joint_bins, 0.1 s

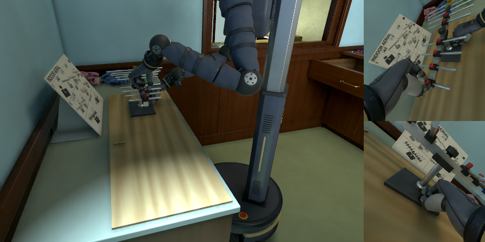R joints 16 -4 -55 66 -12 -23 28, 474 167 791, 26 25 -93, 71 60 36, 0, tips 34 67 99, 20 42 63, 5 40 64, -10 37 58, -22 37 54. L joints -24 21 33 128 46 -79 -19, 342 389 956, 0 0 -100, -99 17 0, 2, tips 16 -34 123, 17 -58 126, 6 -45 63, -10 -43 56, -22 -42 51. Torso joints 827. Base. Camera -166 1140 1298, 37 -80 -46, -91 -42 -1

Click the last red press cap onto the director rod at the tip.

128 128 128 128 128 128 128 0 128 128 128 128 128 128 128 128 128 128 128 128 128 128 128 128 128 128 128 128 128 128 0 128 128 128 128 128 128 128 128 128 128 128 128 128 128 128 128 128 128 128
